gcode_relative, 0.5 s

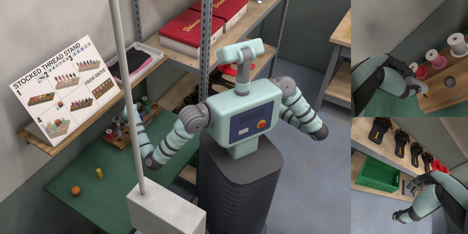R 223 -299 9, 0 0 -100, 100 1 0, 55, tips 13 5 105, 18 73 105, 3 73 106. L 419 487 116, 0 0 -100, -72 -69 0, 16, tips 13 -25 104, 19 -52 106, 3 -55 105. Base. Camera -938 770 1544, 64 -30 -71, -44 -90 -2

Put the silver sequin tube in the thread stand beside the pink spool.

T1 G91 G1 X0.3 Y-0.3 Z-0.2 A0.0 B0.0 C0.0 S55.8
T2 G91 G1 X24.1 Y-41.9 Z-3.9 A-0.1 B0.5 C-3.7 S2.0
T2 M100 (thumb) -1.2 3.8 0.9
T2 M100 (index) -0.4 -1.8 -0.1
